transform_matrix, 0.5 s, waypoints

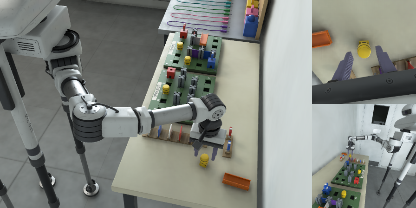R 766 -119 879, 0 0 -100, -100 9 0, 48. Base. Camera 760 -872 1807, -16 71 -69, 98 22 0
matrix: -0.094 -0.996 0.002 0.766 -0.996 0.094 -0.005 -0.119 0.005 -0.003 -1.000 0.879; gripper: 0.048
base: 0.000 0.000 0.000

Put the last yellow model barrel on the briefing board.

matrix: -0.094 -0.996 0.003 0.765 -0.996 0.094 -0.005 -0.118 0.004 -0.003 -1.000 0.851
